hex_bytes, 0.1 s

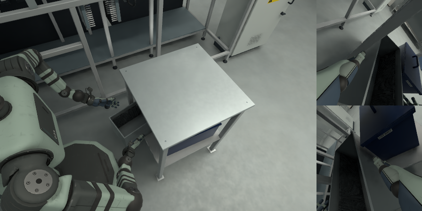R -124 991 452, -42 12 90, 74 62 26, 25, tips 46 87 63, 22 120 81, 4 129 86, -14 122 82. L -243 960 598, 78 12 -61, -42 -62 -66, 25, tips 47 -87 62, 23 -121 81, 4 -128 86, -15 -121 82. Camera 1172, 3 84 55, 100 -3 0

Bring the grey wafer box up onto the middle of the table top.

85385785681E7EA7F0B078008008008008008008008008008008008008097818B77F17FC809B0A800800800800800800800800800800800800
